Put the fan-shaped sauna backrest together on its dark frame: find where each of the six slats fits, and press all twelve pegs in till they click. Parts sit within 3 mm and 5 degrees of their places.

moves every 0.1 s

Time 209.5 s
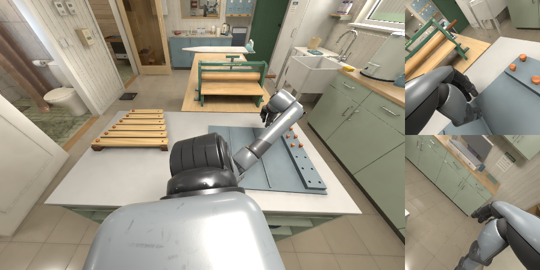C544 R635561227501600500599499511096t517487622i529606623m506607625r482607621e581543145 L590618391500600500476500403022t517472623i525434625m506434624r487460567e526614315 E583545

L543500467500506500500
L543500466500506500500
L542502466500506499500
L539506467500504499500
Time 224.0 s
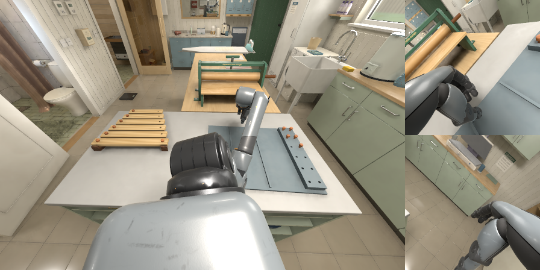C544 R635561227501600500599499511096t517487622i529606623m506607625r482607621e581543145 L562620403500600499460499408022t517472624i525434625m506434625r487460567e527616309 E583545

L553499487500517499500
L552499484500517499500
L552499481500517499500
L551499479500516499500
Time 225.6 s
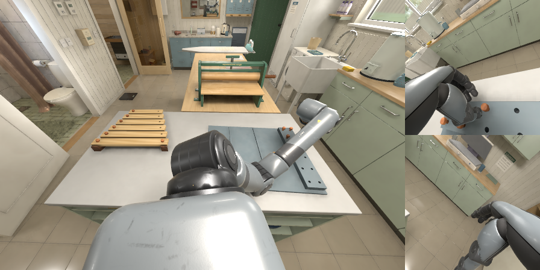C544 R635561227501600500599499511096t517487622i529606623m506607625r482607621e581543145 L630623367500600499412500453022t517472624i525434625m506434625r487460567e545607305 E583545

L500504499501500500500
L500508497502500500500e492506502
L500512496e488508505
L500514496e491506502
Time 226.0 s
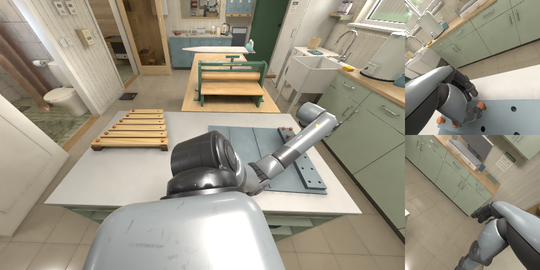C544 R635561227501600500599499511096t517487622i529606623m506607625r482607621e581543145 L630627366500600500412500453022t517472624i525434625m506434625r487460567e542609306 E583545

L501515498
L500514499t500496500i500503500m500503500
L500510500t500494500i500505500m500505500
L500506500t500494500m500505500
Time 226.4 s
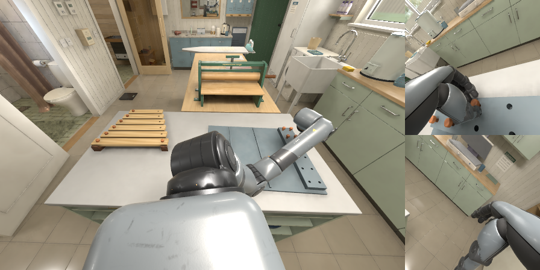C544 R635561227501600500599499511096t517487622i529606623m506607625r482607621e581543145 L630632366500600500412500453015t517468624i525437625m506437625r487460567e540610305 E583545

L500503500t500494500i500505500m500505500
Lt500495500i500505500m500505500
L500501500t500499500i500501500m500501500
Lt501492497i500503499m500503498r500500499
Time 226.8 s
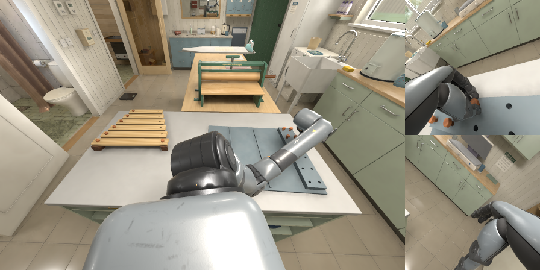C544 R635561227501600500599499511096t517487622i529606623m506607625r482607621e581543145 L630633366500600500412501453011t516467625i525439625m506440625r487460567e540610305 E583545

Lt502484494i500506497m500506496r500500497
Lt502480492i499509497m500508496
Lt502481493i499509497m500508496r500500497
Li499510497m500509497r500500497
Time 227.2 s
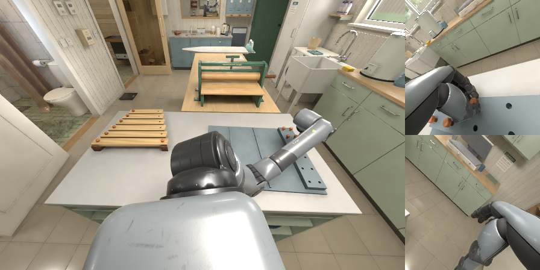C544 R635561227501600500599499511096t517487622i529606623m506607625r482607621e581543145 L630633366500600500412500453008t517464623i525439625m506440624r487460563e540610305 E583545

L500495500r500500497
L500486500r500500497
L497475501
L492467503500498500500m500509496r500500497
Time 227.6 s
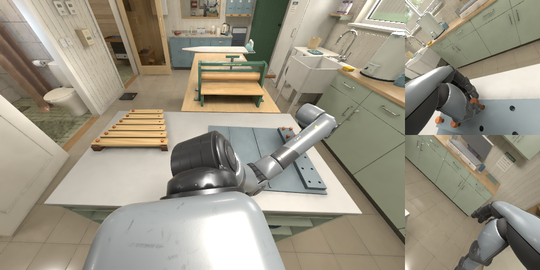C544 R635561227501600500599499511096t517487622i529606623m506607625r482607621e581543145 L629625366500600500412501453008t517464623i525440625m506440625r487460560e541609306 E583545

L481466507500494500500
L466473513500490500500
L455483516499487500500r500499499
L450492517499485501500
